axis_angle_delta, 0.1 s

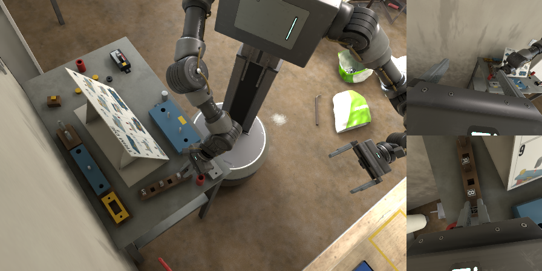R 568 -62 45, 44 -33 -84, -60 -80 0, 15. L 455 400 351, 74 -64 -18, -65 -76 5, 110. Base. Camera 966 78 1231, -43 -11 -90, -42 90 9

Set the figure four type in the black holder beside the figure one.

right position: 0.0 0.0 0.6; rotation: -0.83 0.56 -0.01 0.1; gripper: 0.0
base: 0.0 0.0 0.0
